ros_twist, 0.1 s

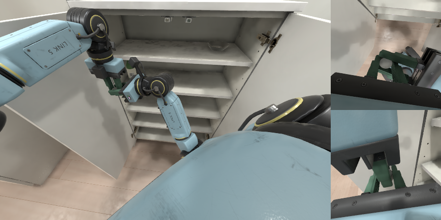R 493 -114 878, 78 55 -29, 59 -81 3, 29. L 489 -117 878, 2 -2 -100, -81 -59 -1, 28. Camera 84 -49 1145, 54 -42 -73, -62 -79 0

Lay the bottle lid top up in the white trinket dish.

right_twist: {linear: {x: 0.002, y: 0.002, z: 0.069}, angular: {x: 0.00, y: 0.00, z: 0.00}}
right_gripper: {position: 0.025}
left_twist: {linear: {x: -0.001, y: -0.002, z: 0.064}, angular: {x: 0.00, y: 0.00, z: 0.00}}
left_gripper: {position: 0.000}
